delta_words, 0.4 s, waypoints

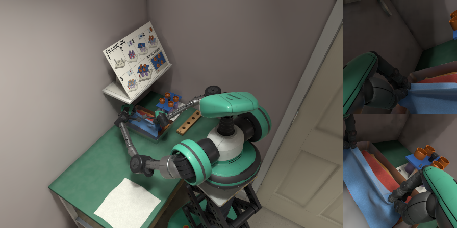R -86 1174 1116, -22 96 17, 5 -17 98, 0, tips 14 45 121, 27 50 126, 6 60 123, -10 43 56, -22 42 51. L -242 1177 1215, 11 85 52, -5 53 -85, 0, tips 15 -42 123, 26 -48 125, 5 -55 122, -10 -43 56, -22 -42 51. Base. Camera 1273, 1 70 71, 100 -1 0

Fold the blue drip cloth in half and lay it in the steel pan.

R right 13 down 23 away 19 tipaway 0t504518491i491482492m500495498r500500500l500500500 L right 11 down 19 away 20 tipaway 0t503475488i493514493m500506497r500500499l501500500
